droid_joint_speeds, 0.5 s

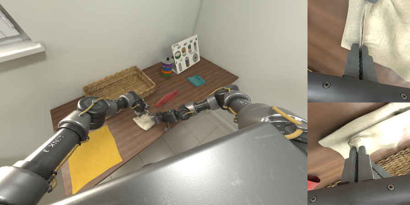R joints 52 39 -109 97 1 -28 -84, 490 -142 40, 48 47 -74, -40 87 29, 2. L joints 67 -16 -121 44 -41 -6 0, 563 -99 37, 23 -22 -95, -39 87 -29, 2. Torso joints 899. Base. Camera 120 -25 786, 56 -19 -81, -32 -95 0

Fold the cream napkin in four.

[-0.04, 0.00, 0.00, -0.06, 0.04, 0.04, 0.01, 0.99, -0.06, -0.06, -0.03, -0.17, 0.06, 0.09, -0.09, 0.97, 0.000, 0.000, 0.000, 0.000]
